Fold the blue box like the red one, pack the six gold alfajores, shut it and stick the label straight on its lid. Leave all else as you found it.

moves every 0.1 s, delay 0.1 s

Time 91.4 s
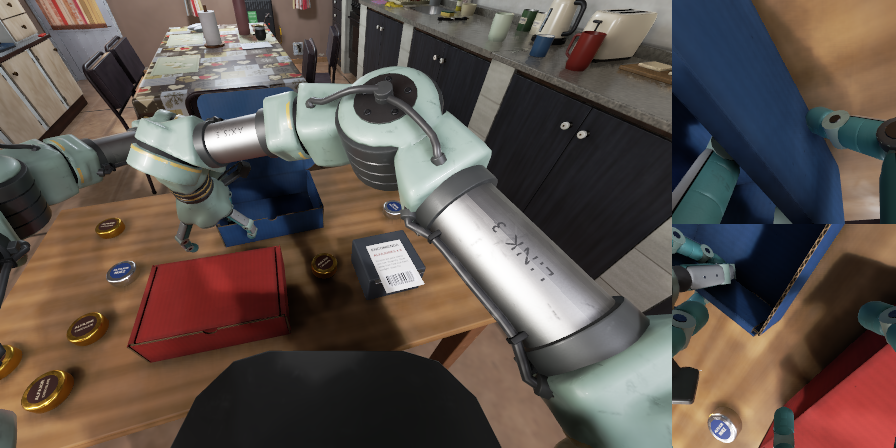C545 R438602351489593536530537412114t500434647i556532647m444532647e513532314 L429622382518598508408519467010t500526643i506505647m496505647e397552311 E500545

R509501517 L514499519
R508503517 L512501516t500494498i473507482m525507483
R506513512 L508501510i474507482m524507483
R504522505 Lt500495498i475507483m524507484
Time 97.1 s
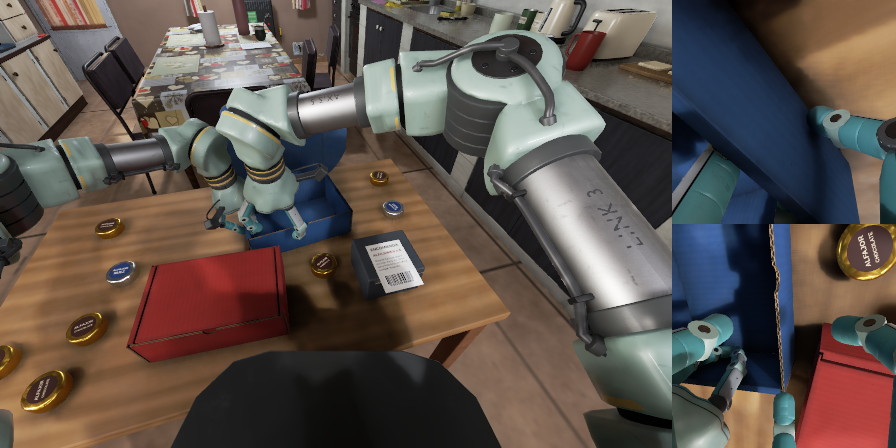C545 R471599351497597523480522404075t500452646i538522646m462522646e539526322 L446622370517598508406518470012t500527644i506504648m494505648e395550310 E500545

R531499488495517500500t500503500i500499500m500499500 L497501501498499502500t500501500i500500499m500500499
R531501487495517500500t500504500i497498500m503498500 L497498500498498503500t500503500i502498499m498498499
R531506487495517500500i497498500m503498500 L498481498498499504500t500510502i510491499m490490499
R530514487494517500500t500508499i489494498m511494498 L500463497498499505500t500508502i512489499m487489499
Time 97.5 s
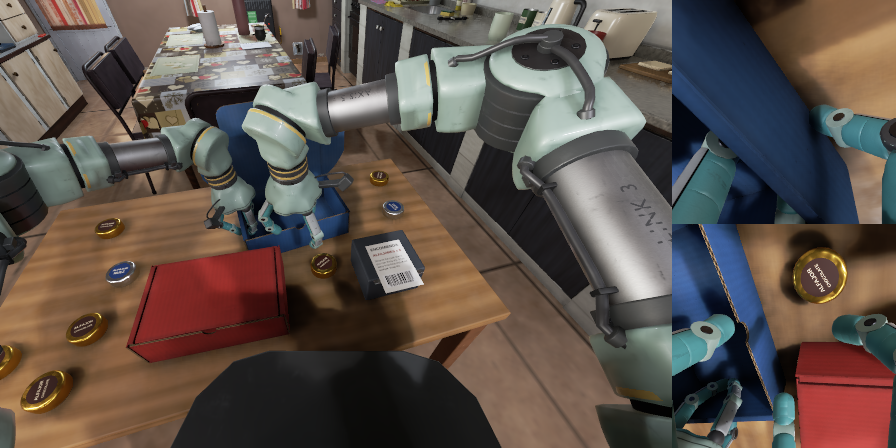C545 R481599347501599516460515410076t500453647i540523647m460523646e548525322 L444623370514599505407515467014t500529644i508503648m493504647e396550311 E500545

R524529490495513500500t500502500i497499500m503499500 L502448496498500506500t500509502i515487500m485486500
R517540493497509500500t500510498i489494498m511494498 L501445494498501506500t500506501i511490500m488489500
R509533496t500499500i504502501m496502501 L492451488499504506500t500502501i507493500
R504517497 L478460480500509504500t500496501i504495500m495495500
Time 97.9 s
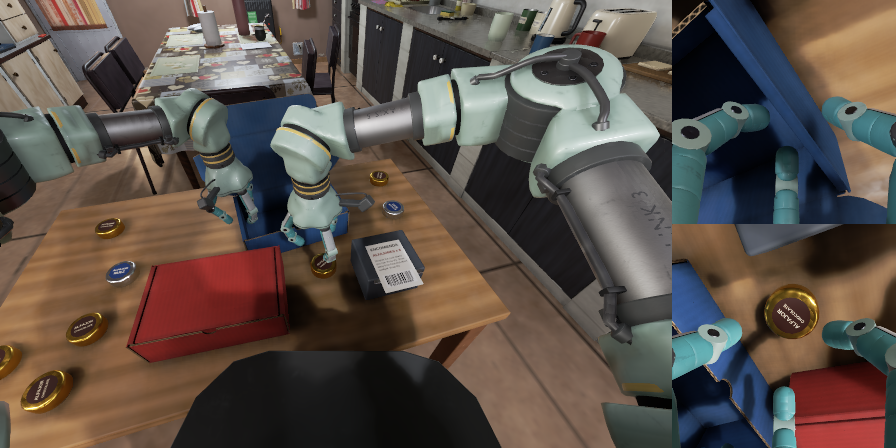C545 R490607344503599510445510417062t500459646i533519646m467519646e555530324 L444609369508600503406508467042t500540646i522490647m479490646e398540311 E500545

L463474471500514504500i502498500m498498500
R500499498 L453485464500518503500t500497499i497501498m504501498
L448493461500520503500t500497500i503498500m498498500
L446496461501521503500t500499500i502499500m498499500
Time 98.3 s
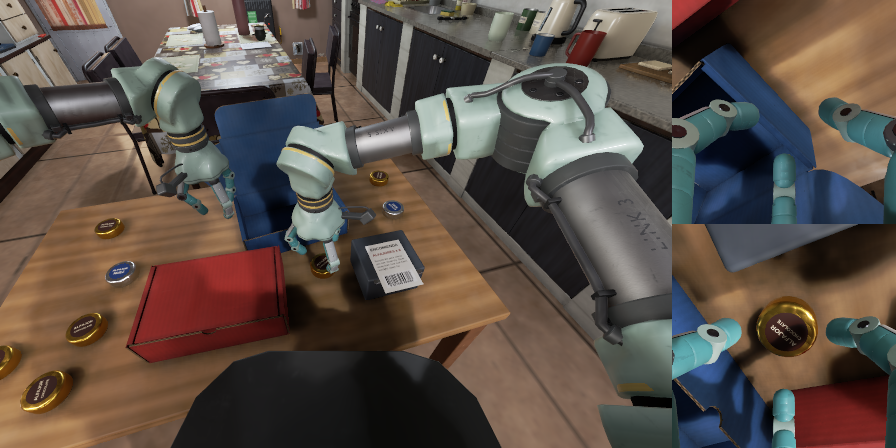C545 R491612343503599510444510418068t500458646i537521647m463521647e555533325 L433598361503600503402504481046t500536647i525486646m475486646e389532303 E500545

L444497467501522504500t500499500i503498501
L442497476501523504500t500501500i504498501m496498501e470497464
L440498492500523504500i505497500m495497500
L439499508499523504500t500503500i505497500m494497500
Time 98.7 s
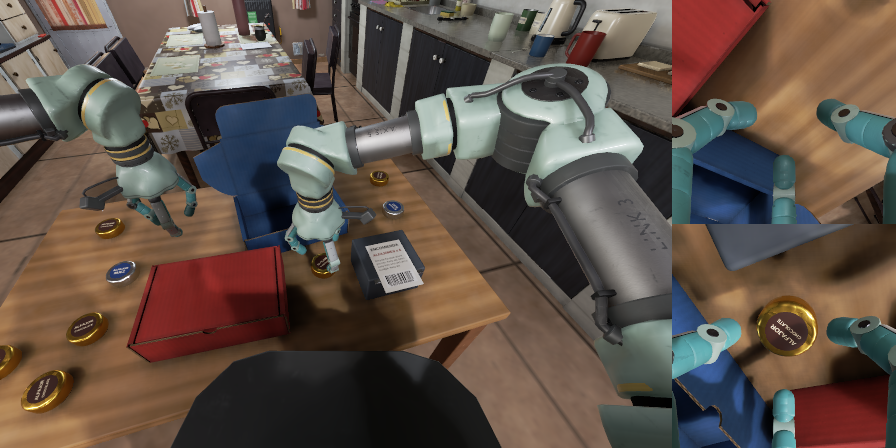C545 R491612343503599510444510418069t500458646i537521647m463521647e556533325 L413597349500600504400500507049t500535646i527484647m473485646e375531288 E500545

L439500519499522504500t500502500
L439500525499522504500t500503500i504498500m496498500
L440500526500521504500
L440500526500521505500t500503500i504498500m497498500
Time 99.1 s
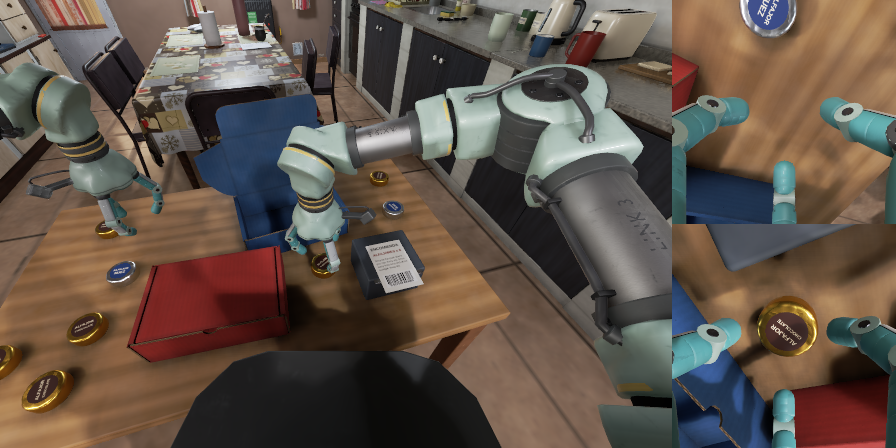C545 R491612343503599510444510418069t500458646i537521647m463521647e556533325 L392598354497600503406496533059t500538647i532482647m467482646e373531284 E500545

L440499526500522505500
L441500526500522505500t500503500i503498500m497498500
L444506524500520504500
L450515522501518504500t500502500
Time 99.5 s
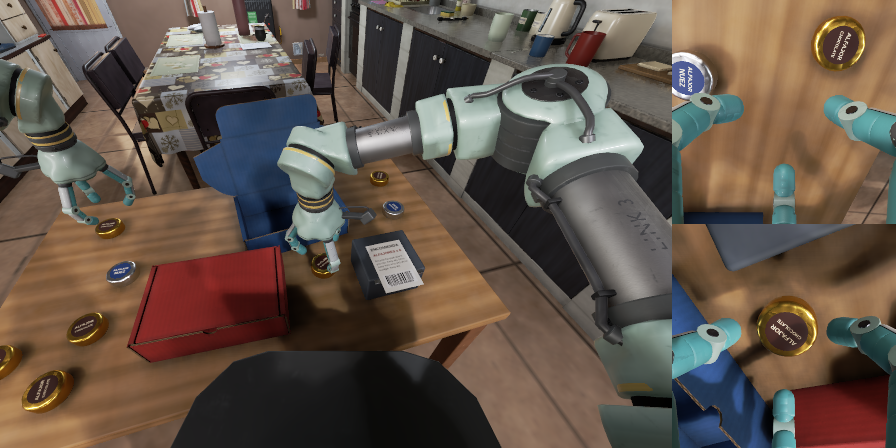C545 R491612343503599510444510418069t500458646i537521647m463521647e556533325 L370598363493600503418493556066t500541647i536480647m465480646e376533290 E500545

L464529516501514503500
R501499499 L479539509501509502500
L492533503
L498518499
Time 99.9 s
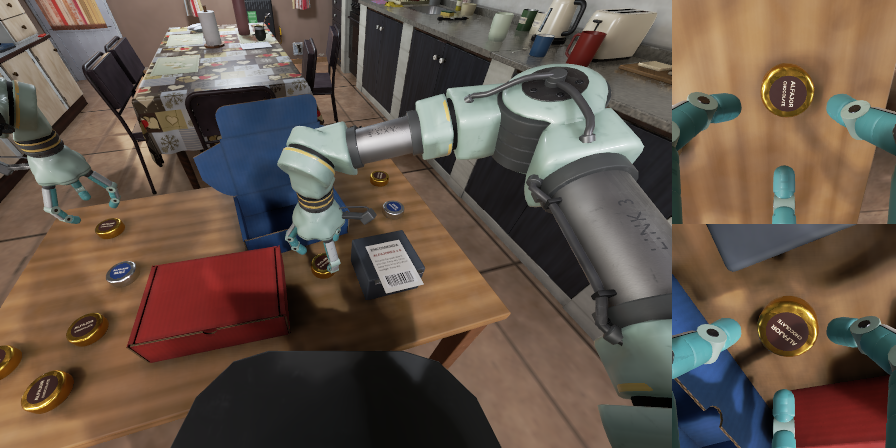C545 R491612343503599510444510418069t500458646i537521647m463521647e556533325 L355607369491599505429490570069t500542646i537479647m463479646e382542299 E500545

hold
hold
hold
hold
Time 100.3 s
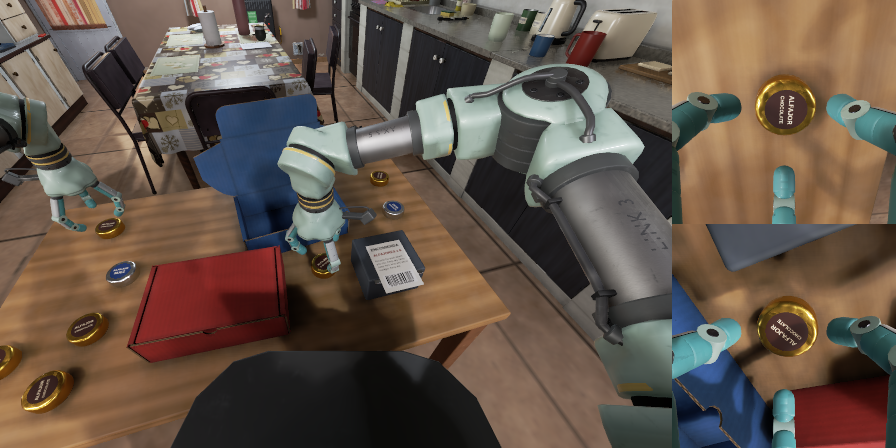C545 R491612343503599510444510418069t500458646i537521647m463521647e556533325 L354612370491599505430490571069t500542646i537479647m463479646e382545299 E500545

hold
L502498498
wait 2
L500513499
L498528501
L498535500
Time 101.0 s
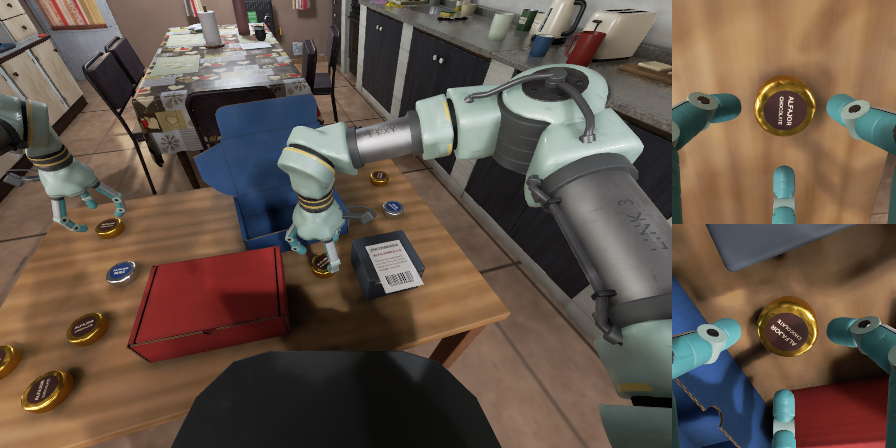C545 R491612343503599510444510418069t500458646i537521647m463521647e556533325 L354614370491599506430490570069t500542646i537479647m463479646e382545300 E500545

L500528500
L501515498
hold
L502500497
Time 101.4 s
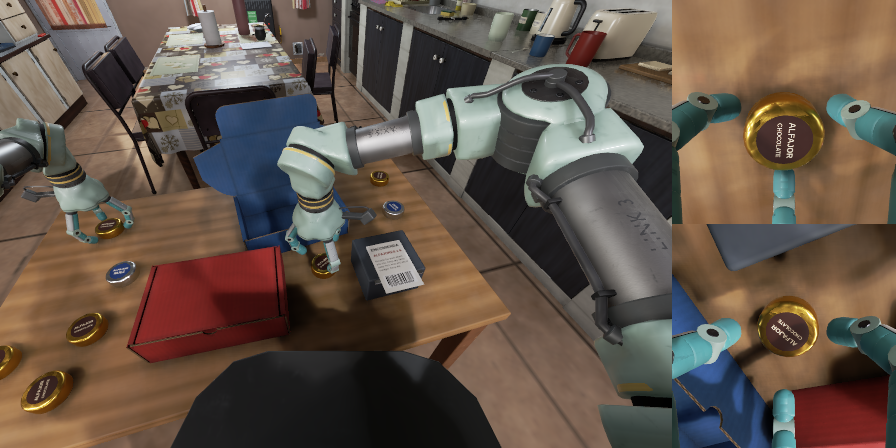C545 R491612343504599510444510418069t500458646i537521647m463521647e556533325 L353624370491599505430490571069t500542646i537479647m463479646e385553302 E500545

Lt500496500i496502500m503502500
Lt500489500i490506500m510506500
Lt500497499i495503499m504502499
Lt500498500i498501500m501501500
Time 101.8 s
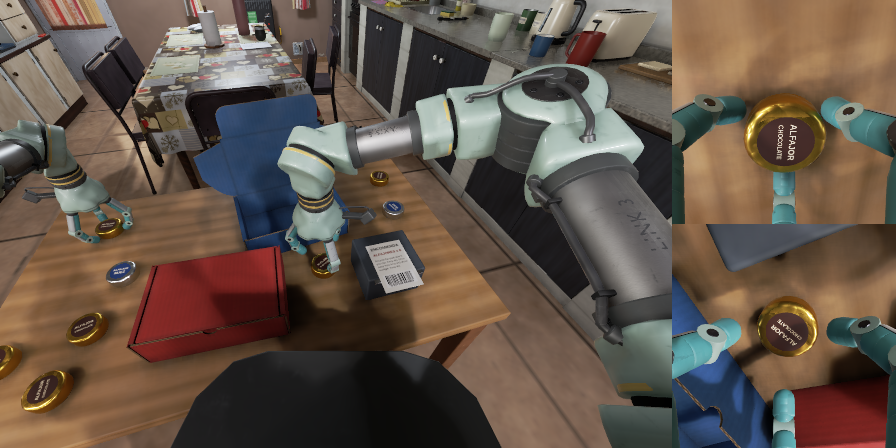C545 R491612343503599510444510418069t500458646i537521647m463521647e556533325 L353624370491599505430490571056t500536647i531482647m468482646e385553302 E500545

Lt500499500i499500500m501500500
Lt500495499i495503499m505503499
Lt500493499i492505498m508504499
hold
L502493498
L502474498
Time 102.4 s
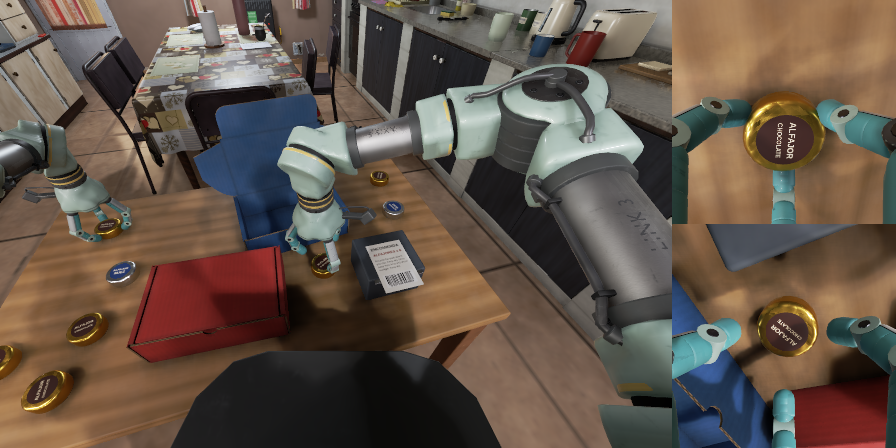C545 R491612343503599510444510418069t500458646i537521647m463521647e556533325 L353624370491599505430490571052t500534646i529483646m470483646e385553302 E500545

L502452497m506504498
L504436496
L508434493
L518450489500499500500
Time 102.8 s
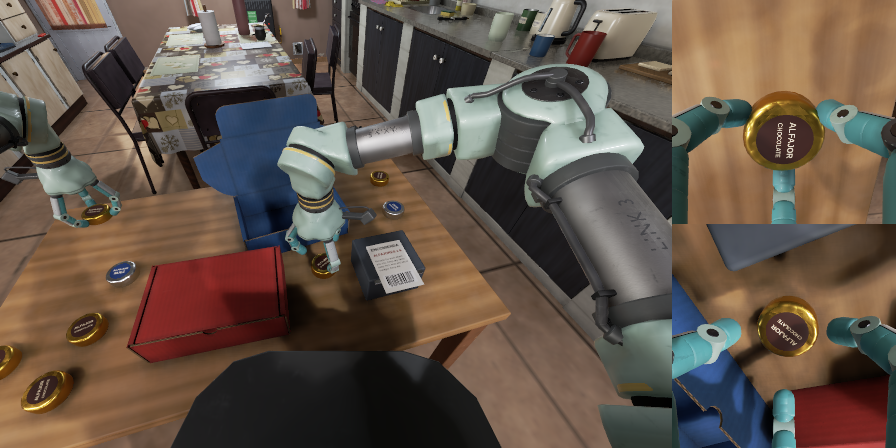C545 R491612343504599510444510418069t500458646i537521647m463521647e556533325 L354609370491599506430489571052t500534646i529483646m470483646e384545301 E500545

L528468484500498501500
L537483479
L546490475500498501500
L554494471500497501500e486485478
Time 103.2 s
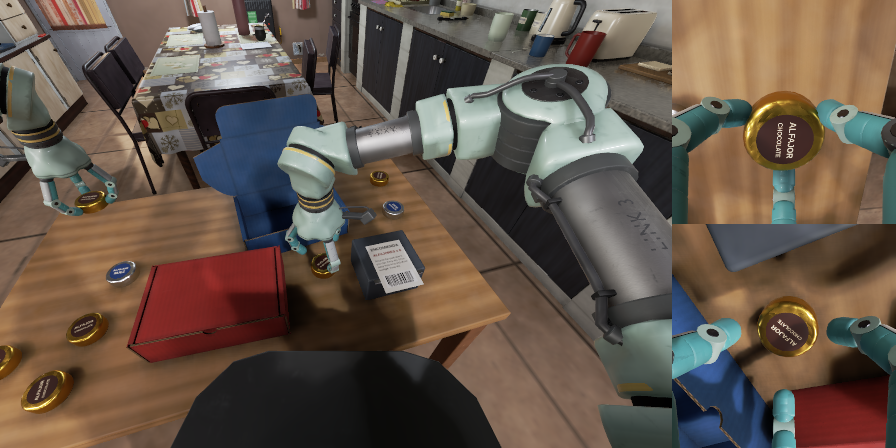C545 R491612343503599510444510418069t500458646i537521647m463521647e556533325 L363598365490599506429488569052t500534646i529483646m470483646e378535293 E500545

L560496469500497501500
L562497468500497501500
L563497468500497501500
L562497468500497501500
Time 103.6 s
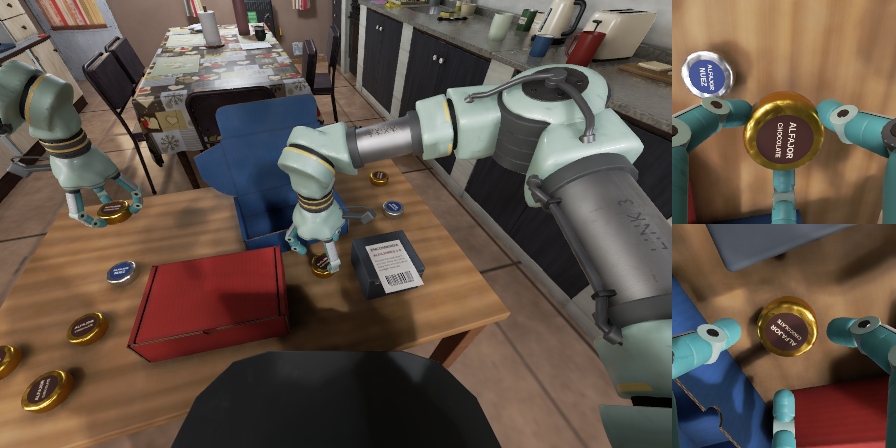C545 R491612343503599510444510418069t500458646i537521647m463521647e556533325 L383597356487599506427487567052t500534646i529483646m470483646e373530285 E500545

L562497469501497501500
L562497473501497502500
L563498486500497502500
L563499503500497501500
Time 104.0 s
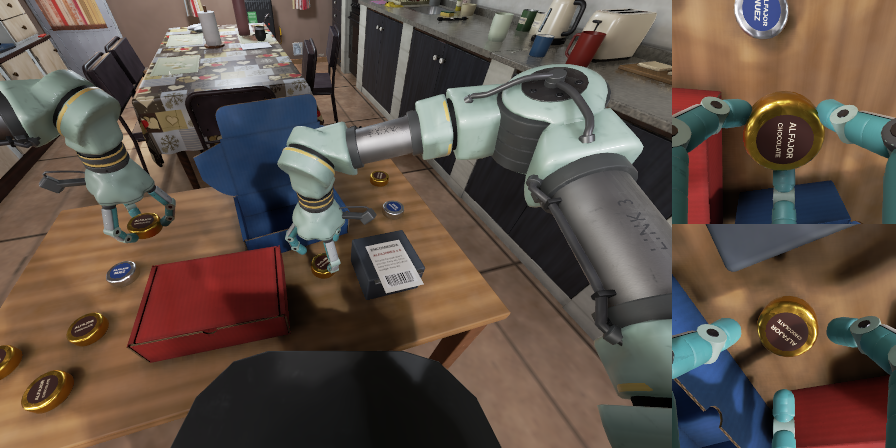C545 R491612343504599510444510418069t500458646i537521647m463521647e556533325 L405597346485599507425484564052t500534646i529483646m470483646e374527284 E500545

L562500520500497501500e543493544
L559501531501497501500
L557500537501497501500
L556500538501496501500
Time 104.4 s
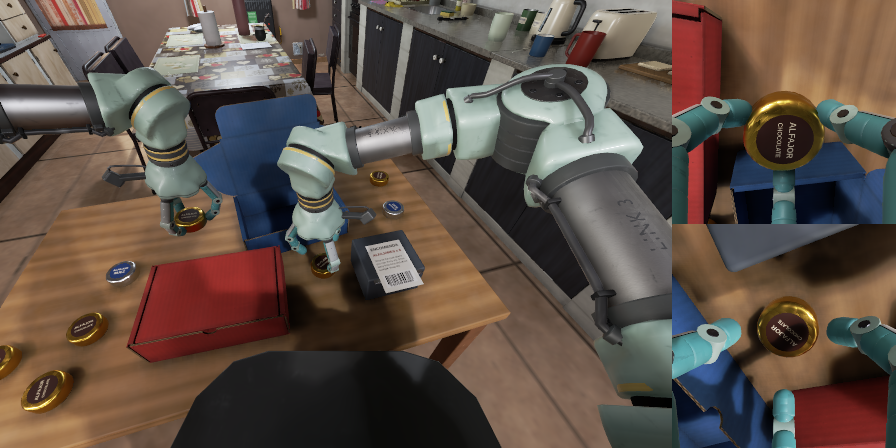C545 R491612343503599510444510418069t500458646i537521647m463521647e556533325 L425597353483598506423482561052t500534646i529483646m470483646e386525298 E500545

L556500538501497501500
L555501536501497501500
L549509532502498501500
L539516525502498501500
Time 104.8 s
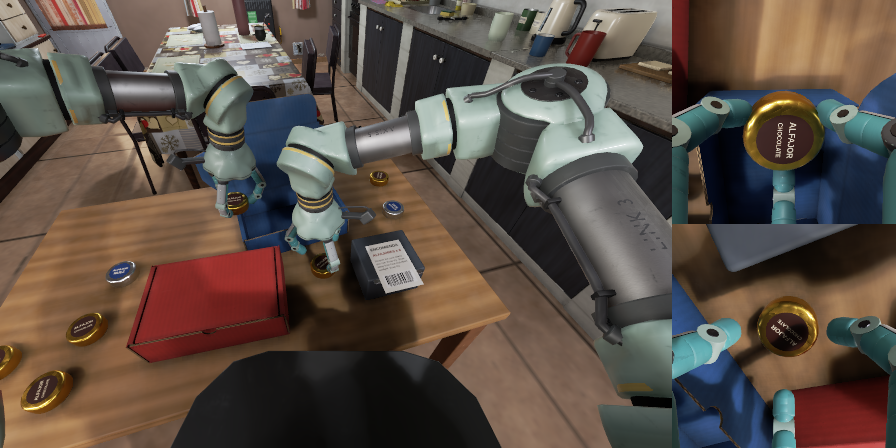C545 R491612343504599510444510418069t500458646i537521647m463521647e555533325 L444598367481598506420481558052t500534646i529483646m470483646e406525312 E500545

L524514515
hold
L502500501
hold
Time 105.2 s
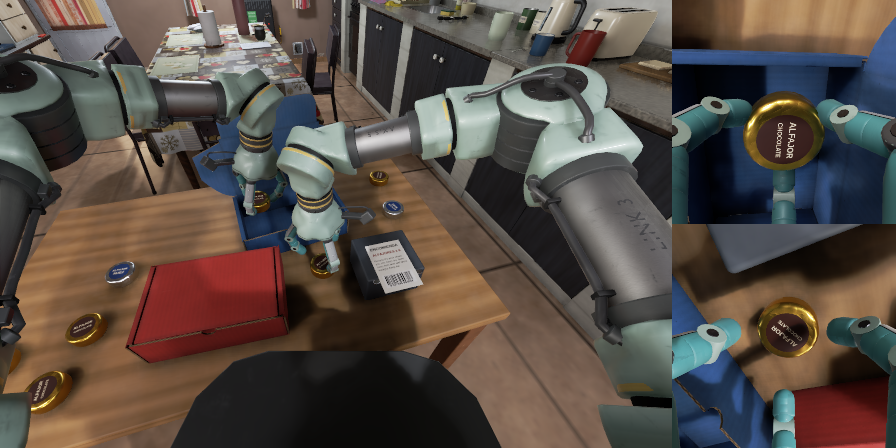C545 R491612343503599510444510418069t500458646i537521647m463521647e555533325 L452602373480598507420480556052t500534646i529483646m470483646e417530318 E500545

hold
hold
Li494503499
L500499499
hold
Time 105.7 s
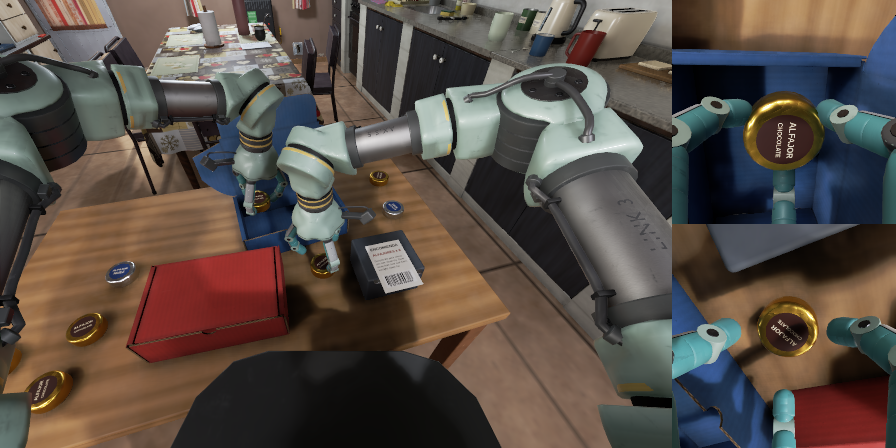C545 R491612343503599510444510418069t500458646i537521647m463521647e555533325 L452603373480598507420480556052t500534646i529483646m470483646e417530318 E500545

hold
R502515499 L497516500
R503529500 L494532501
R503535500 L492544502
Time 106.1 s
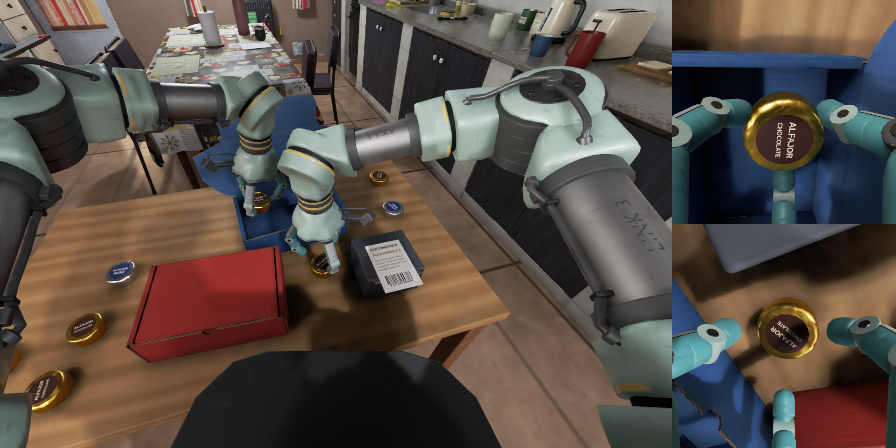C545 R491615343503599510444510418069t500458646i537521647m463521647e555534325 L451605373480598507420480556052t500534646i529483647m470483646e417530318 E500545

R501528500t500504500i496498500m504498500 L493543502
R501516499t500511500i490494500m510494500 L496535500
R501507498t500503500i496498499m504498499 L498526499t500496499i495502499m504503499
Rt500501500i498499500m502499500 L500515498t500499500i498501500m501501500
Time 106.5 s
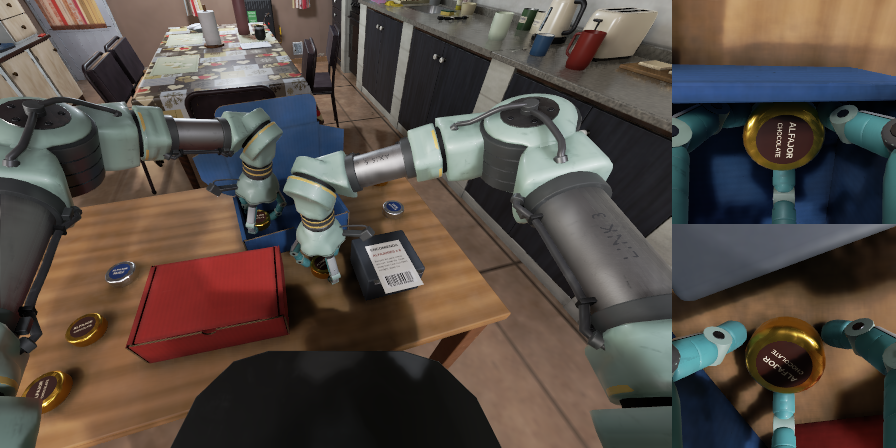C545 R491624343504599510444510418056t500464646i532518647m468518647e555541326 L449620374480598507420480556052t500534646i529483647m470483646e416540319 E500545

Rt500500501i499500500m501500500 L500506499t500501500i501500500m499500500
Rt500505499i494497499m506497499 Lt500502500i502499500m498499500
Rt500507499i492495498m508495498 Lt500503500i503498500m497498500
Rt500501500i499500500m501500500 Lt500503500i503498500
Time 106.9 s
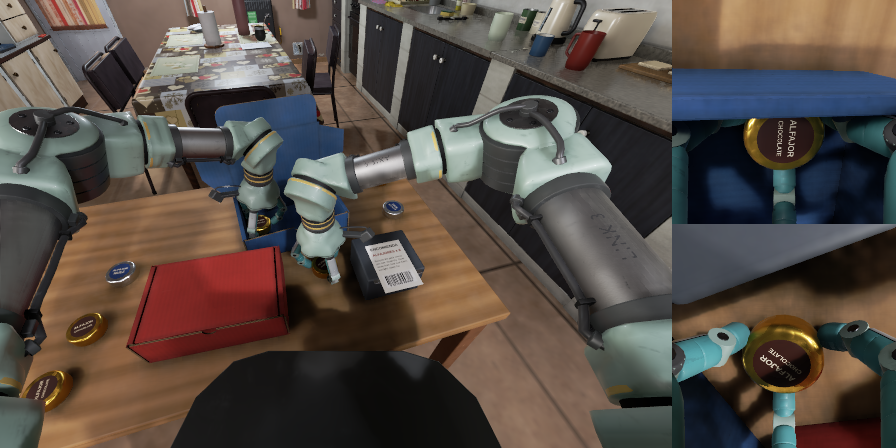C545 R492624343503599510444510418053t500465646i530517646m470517646e555542326 L449623374480598507420480556056t500536647i531482647m468482646e416543320 E500545

Rt500504499i496498499m504498499 Lm499499500
Rt500506498i494496498m506496498
hold
Ri493496498m507496498
Rt500505499 L501495499m499499500
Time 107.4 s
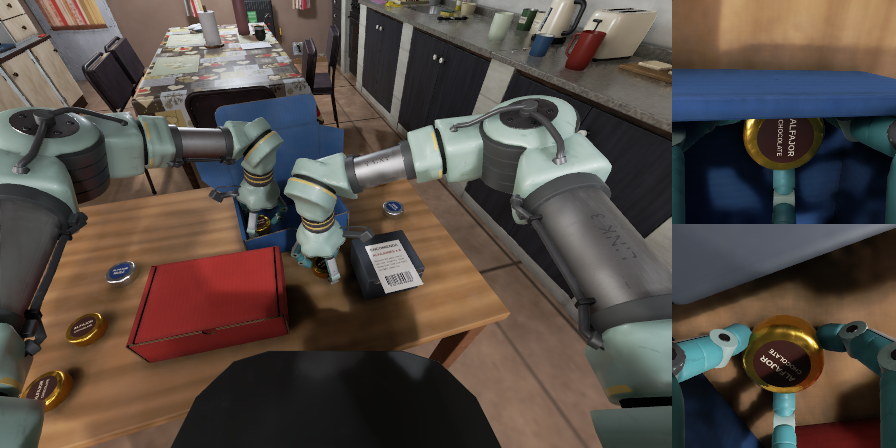C545 R492624343503599510444510418052t500466646i529517646m470517646e555542326 L449623374480598507420480556061t500539647i533481647m467481646e416543320 E500545

L502481498
R501495499 L503464497
R501480499 L505448496
R501463499 L504441493
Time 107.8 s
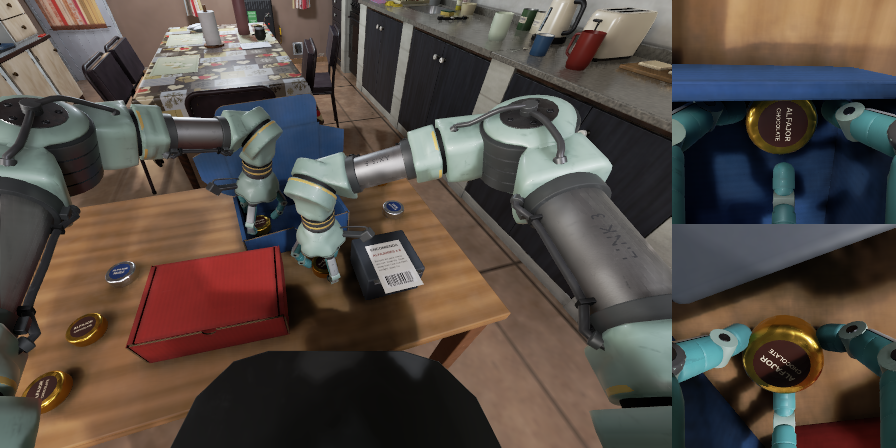C545 R492624343504599510444510418052t500466646i529517646m471517646e555541326 L449616374480598507420480556061t500539647i533481647m466480646e416540319 E500545

R500450499 L491450482500499499500
R501446499 L474466470500497498500t500501500i501500500
R500446499 L458484461501495497500
R499449499 L451493458501494497500
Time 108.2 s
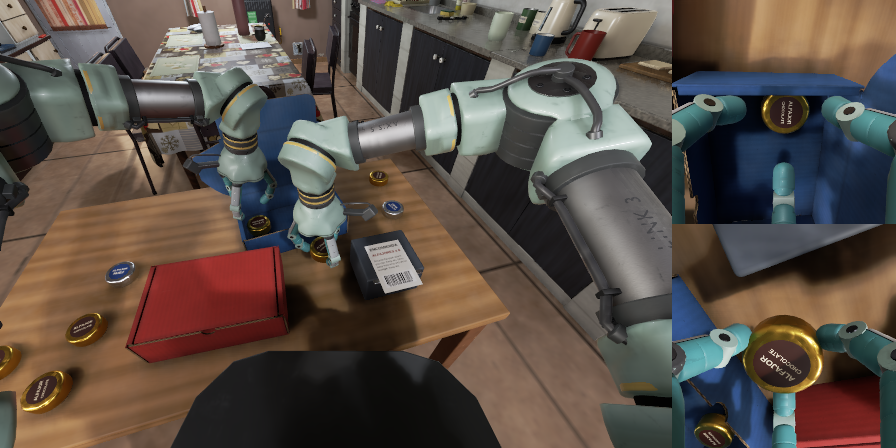C545 R491608343503599510444510418052t500466646i529517646m471517646e556532324 L445600367482598507418481555062t500539647i534481647m466480646e410528315 E500545

R500464499 L449498457501494497500
R501481498 L449499457501495497500t500501500i501499500m499500500
L450500457501495497500
L450499457501495497500e451504453
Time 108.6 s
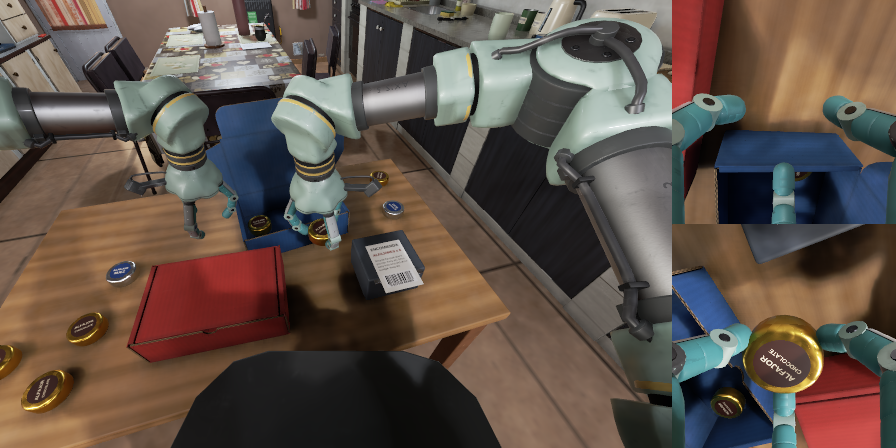C545 R492596344503599510444510418052t500466646i529517646m471517646e557523322 L427600353485599508414483549063t500540647i534480647m466480646e389528302 E500545

R501499499 L450499457501494497500
L450499456501494497500t500501500m499499500
L450500456500494497500
L450499457500495497500i501500500
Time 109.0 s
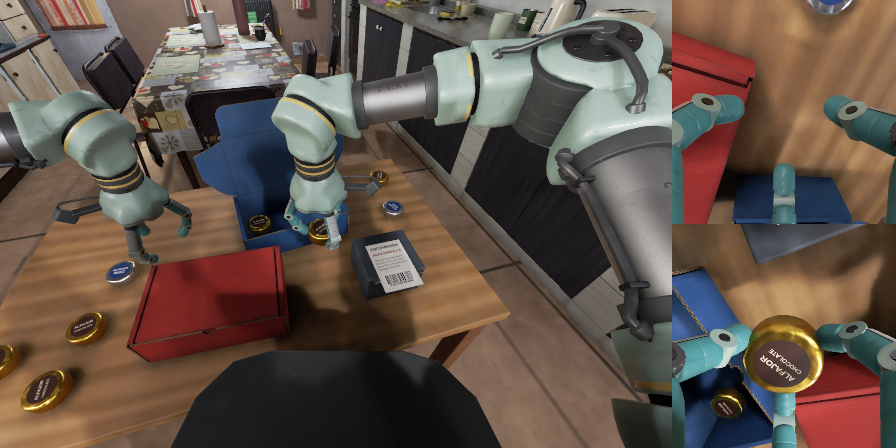C545 R492596344503599510444510418052t500466646i529517646m471517646e557523322 L410600338489599509410486542065t500541647i535480647m465480646e372530283 E500545

L450499457500495497500
L450499457501494497500t500501500i501499500m499499500
L450500456501494497500
L450499457501494497500m499500500
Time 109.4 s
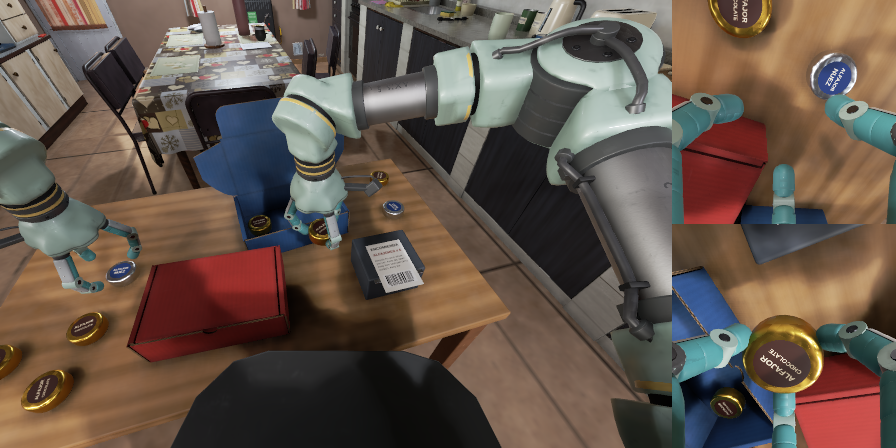C545 R492596344503599510444510418052t500466646i529517646m471517646e557523322 L392600323492599510407489536066t500541647i536480647m464479646e360538261 E500545

L450499457500495497500
L450499457500494497500t500501500i501500500m499500500
L450499457500494497500
L450500457500494497500
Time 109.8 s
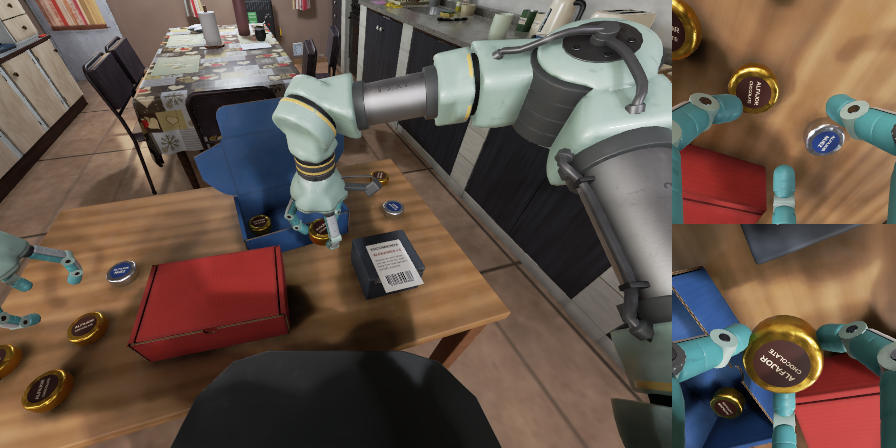C545 R492596344503599510444510418052t500466646i529517646m471517646e558523323 L375601308496599510405493530067t500542647i536479647m464479646e355553239 E500545

L450503457500495498500
L452509460500495498500
L463522469500496499500
L476533479500497499500
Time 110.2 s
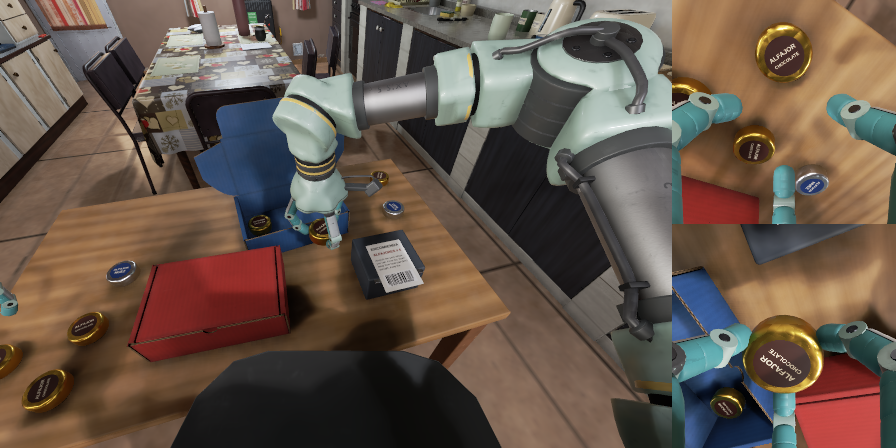C545 R492596344503599510444510418052t500466646i529517646m471517646e558524323 L358603293500599511403497523068t500542647i536479647m463479646e356566222 E500545

L489528489
hold
L500503499
hold
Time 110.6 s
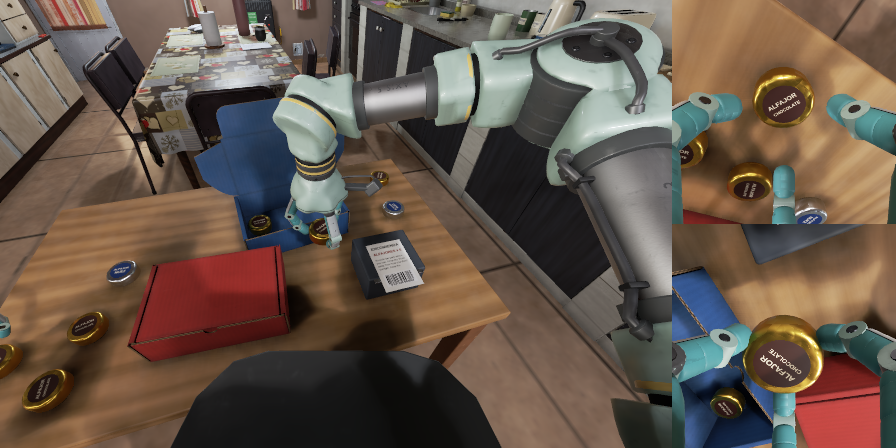C545 R492596344503599510444510418052t500466646i529517646m471517646e558524323 L353612290500599511402498522068t500542647i536479647m463479646e358571215 E500545

hold
hold
L501498501 B500499501
L501498503500501500500 B500498503
L501497505 B501497506
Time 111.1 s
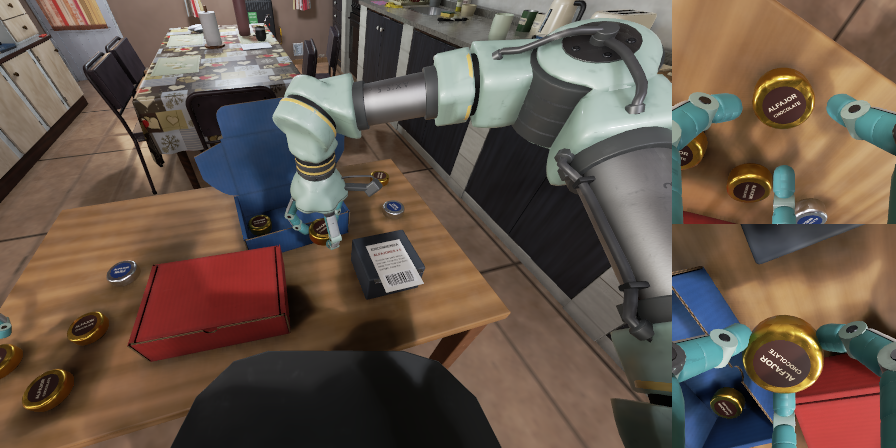C545 R492596344504599510444510418052t500466646i529517646m471517646e558524323 L353612290500599511402498522068t500542647i536479647m463479646e358571216 E500545

L501497508500502500500 B502496509
L501498511500502500500 B502495512
L501498513500503500500 B502493514
L501498514500504501500e497495516 B502492515
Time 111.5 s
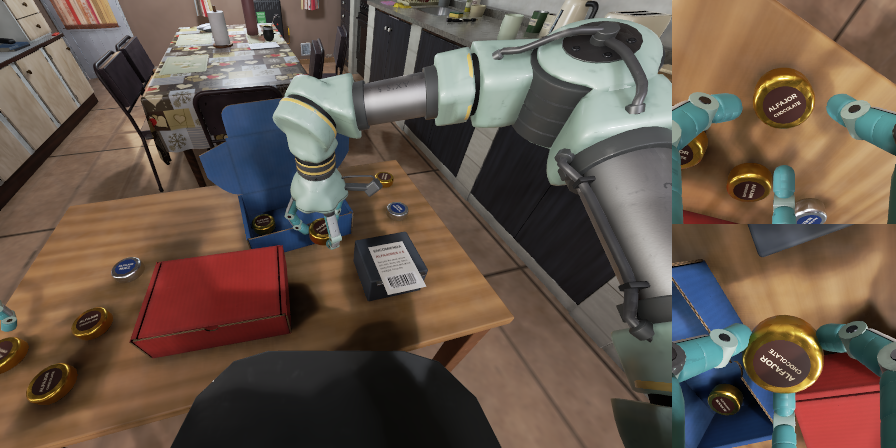C545 R492596344503599510444510418052t500466646i529517646m471517646e558524322 L353612293500599510403498524068t500542647i536479647m463479646e357569219 E500545

L501498516501504501500 B502491517
L501498519501505500500 B503491519
L502499520500505500500 B503490521
L502499522500505500500 B503489522
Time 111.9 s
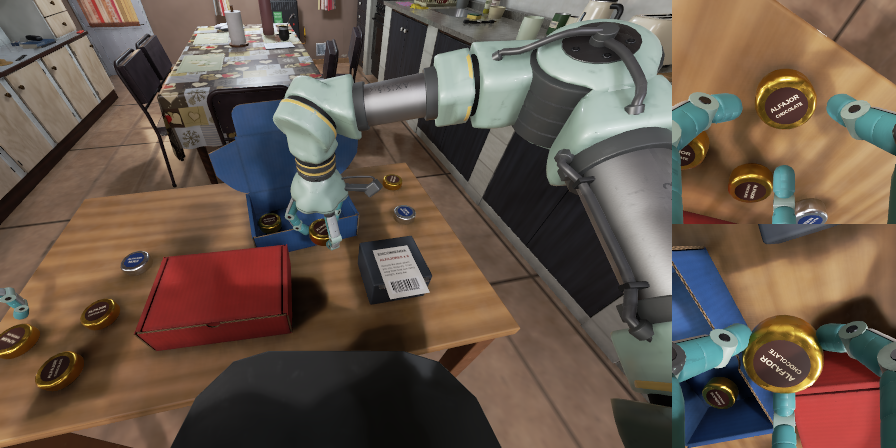C545 R492597344503599510444510418052t500466646i529517646m471517646e558524322 L353612300501599511404497529068t500542647i536479647m463479646e356567224 E500545

L503498523500505500500 B503489523
L503497523501506500500 B504488524
L503497524501506500500 B504488524
L504498524500506500500 B504488524
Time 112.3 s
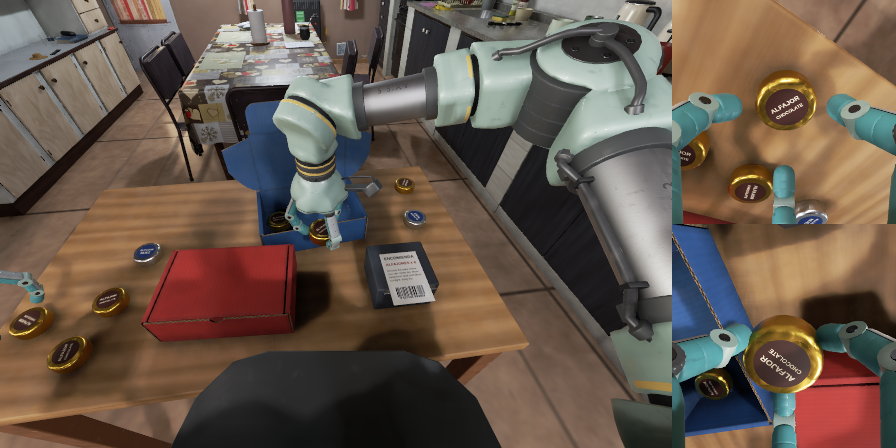C545 R492597344504599510444510418052t500466646i529517646m471517646e558524322 L354613308501599510407498536068t500542647i536479647m463479646e355562232 E500545

L505498524500506500500 B504488524
L504498523500506500500 B503488524
L505498523501505500500 B503489523
L505497522501505500500 B503490522
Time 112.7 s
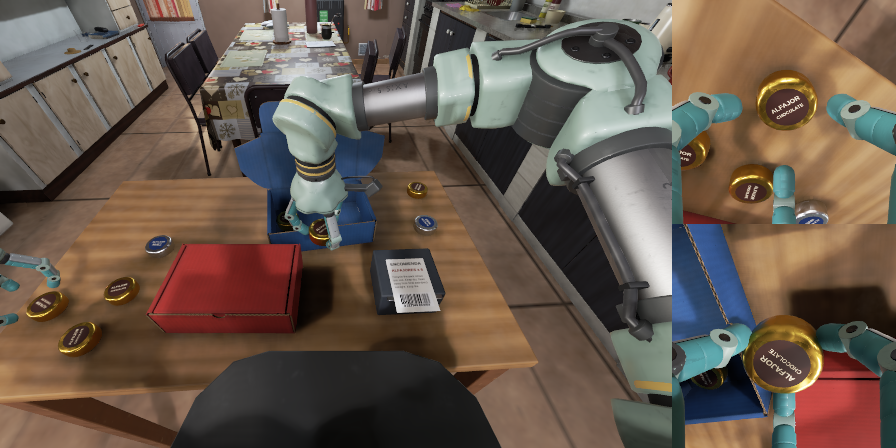C545 R492597344504599510444510418052t500466646i529517646m471517646e558524322 L355612316502599510409498542068t500542647i536479647m463479646e354554240 E500545

L505499520501505500500 B503490521
L505499519500505501500 B503490519
L506498517500504501500 B503491517
L506497515500504500500 B503493515
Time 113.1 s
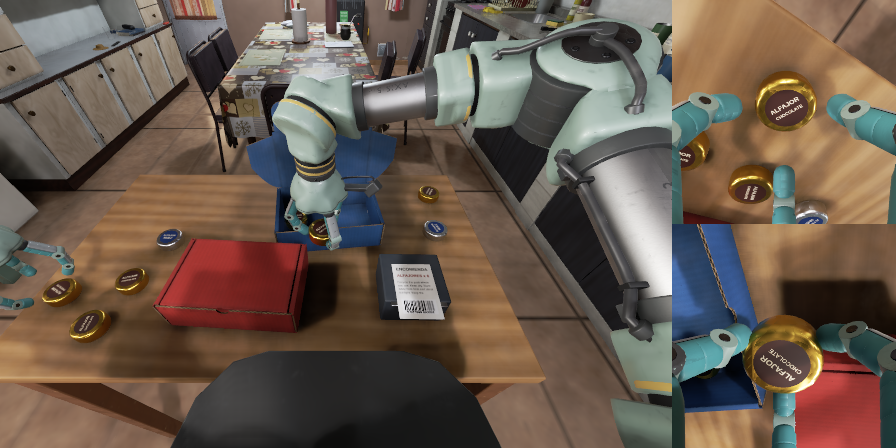C545 R492597344504599510444510418052t500466646i529517646m471517646e558524322 L356613324503599510412497548068t500542647i536479647m463479646e355549247 E500545

L505498513 B502494513
L503498510501503500500 B501494511
L503498507e504490513 B501495509
L503497505e503492510 B501497506
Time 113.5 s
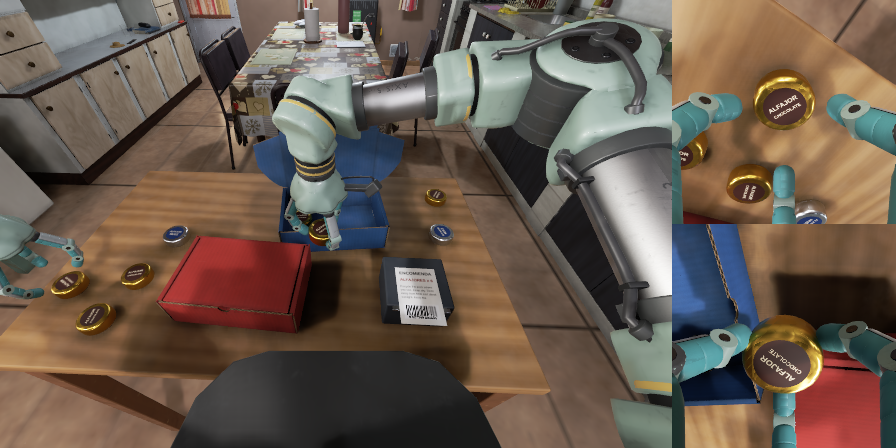C545 R492597344504599510444510418052t500466646i529517646m471517646e558524322 L358613329503599510414498551068t500542647i536479647m463479646e357546252 E500545

L502497503500501500500 B501499504
hold
hold
hold
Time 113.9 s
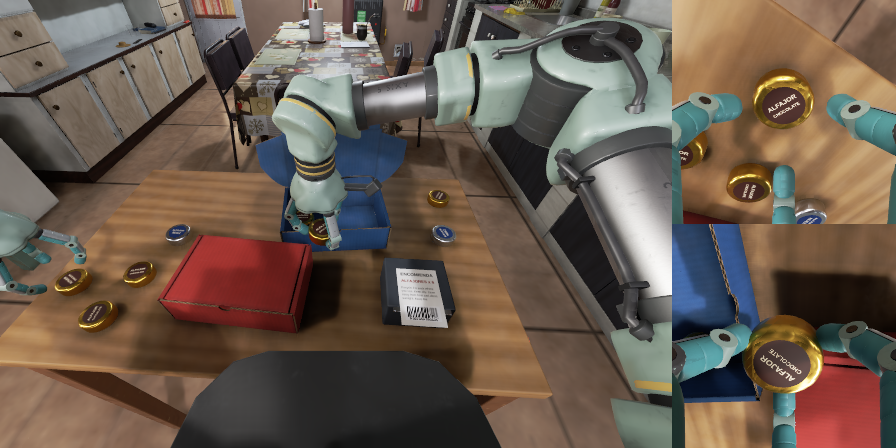C545 R492597344504599510444510418052t500466646i529517646m471517646e557523322 L358612330503599510415498552068t500542647i536479647m463479646e357543254 E500545

hold
hold
hold
hold
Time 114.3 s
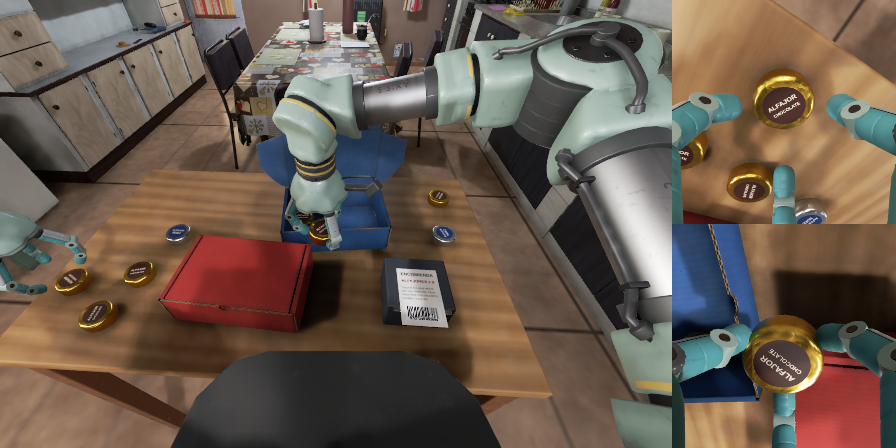C545 R492597344503599510444510418052t500466646i529517646m471517646e558523322 L358612330503599510415498552068t500542647i536479647m463479646e357543254 E500545

R509499520501505499500 L500514500
R518500541503510498500 L500528502e501512509
R525501558504514498500 L500534502e501516510
R527502562504514498500 L501528501t500496500i496502500m503502500
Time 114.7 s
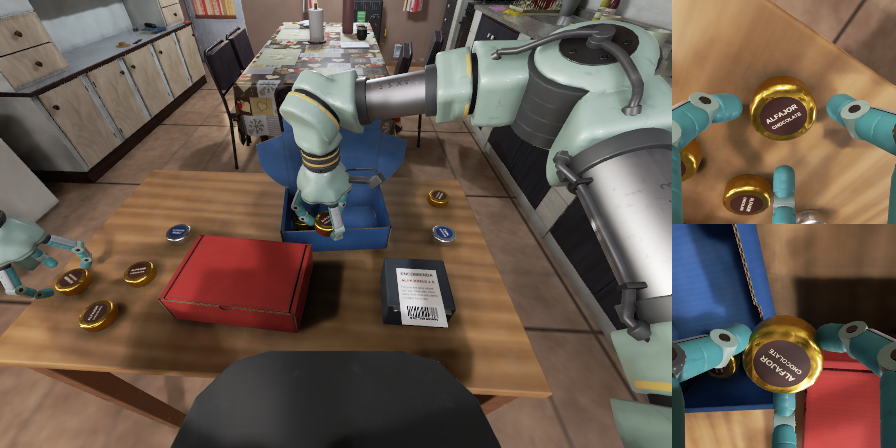C545 R495597353506599511439512422052t500466646i529517646m471517646e558524323 L358618331503599510415498552068t500542647i536479647m463479646e357545255 E500545

R527501562504514498500 L501516499t500489500i490505500m510505500
R526501560505514498500 Lt500496500i495503499m505502500
R524506555505513498500 L501500498t500498500i498501500m502501500
R522514548504511498500 Lt500499500i498501500m501501500
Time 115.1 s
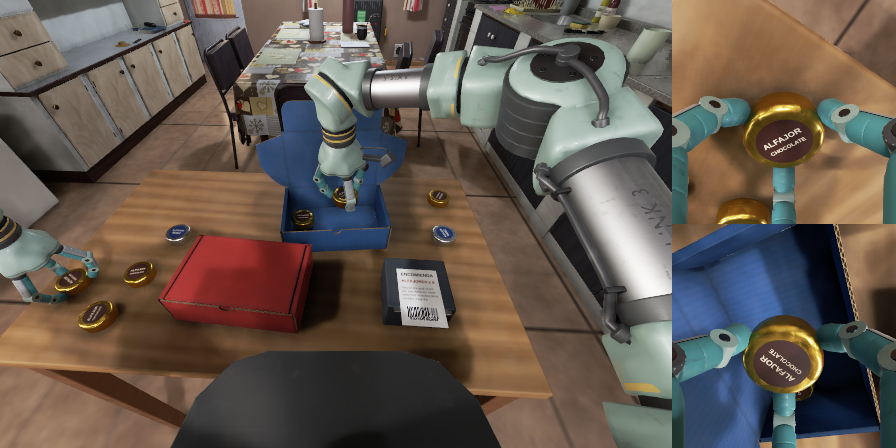C545 R504598374510598514427517434052t500466646i529517646m471517646e555528324 L358624331503599510415498552055t500536647i531482647m469482646e357548256 E500545

R517528534503507499500 Lt500494499i493504499m506503499
R511540520 Lt500493498i492505498m508504498
R507546509
R505545504 L501494499i493504498m507504498
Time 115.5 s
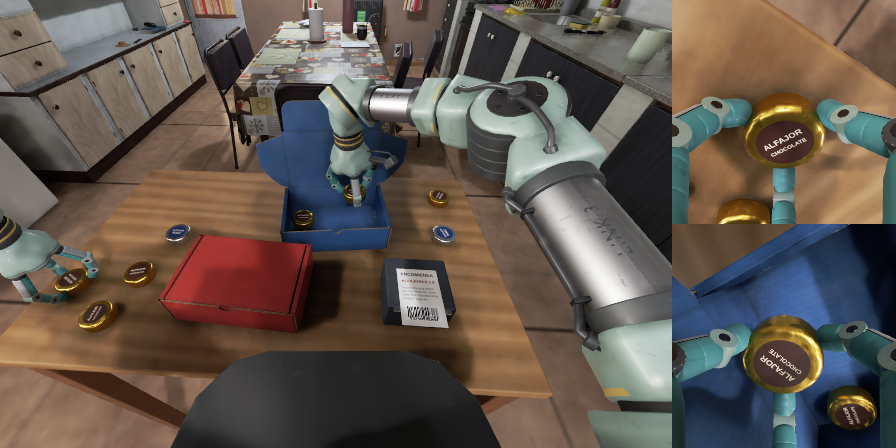C545 R509609386512598516422519441052t500466646i529517646m471517646e550537326 L358624331503599510415498552052t500534646i529483647m470482646e357548256 E500545

R504538502 L501476499t500495499
R503530501501500500500t500504500i495497499m505496499 L502454499
R502517500t500501500i498499500m502499500 L503437500
R501507499t500499500i501500500m499500500 L508435501
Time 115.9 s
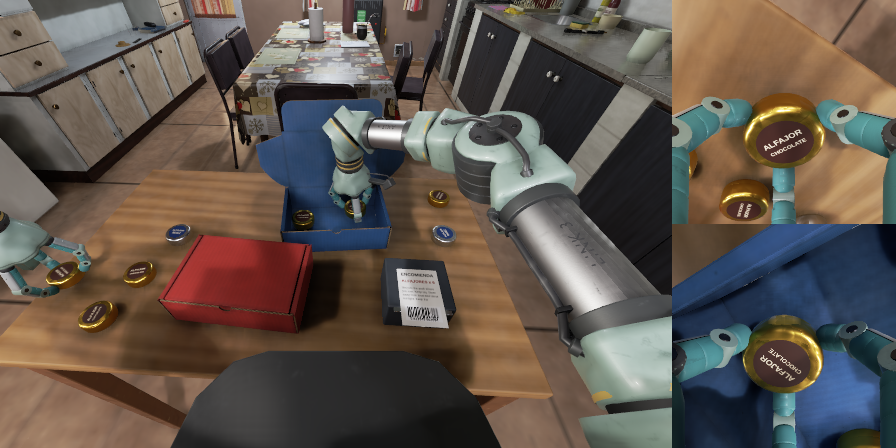C545 R510622388513598516422520441052t500466647i529517646m470517646e549546327 L358615331503599510415498552052t500534646i529483647m470483646e357547255 E500545

Rt500498500i502501500m498501500 L523448506
R500496498t500497500i503502500m497502500 L540465513500499500500
R500482497 L554482519501499500500
R499464496 L560492522501498500500
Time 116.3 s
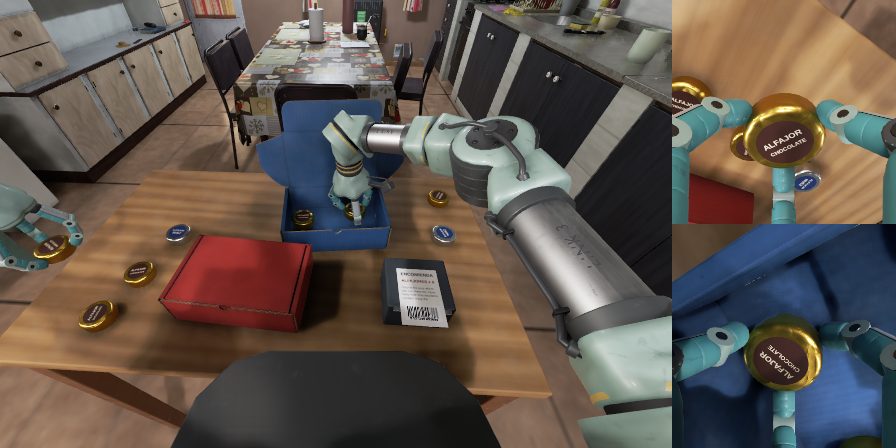C545 R510623388513598517422520441058t500463647i532518646m468518646e549548327 L366599334503599511414497551052t500534646i529483647m470483646e358542257 E500545

R499446494t500499500i501501500 L563497522
R502439490499497500500t500499500i502501500m499501500 L563498521501499499500
R520450487498488498500t500499500 L563498521502499499500
R541467484497477496500t500498500m498501500 L563498521502498499500
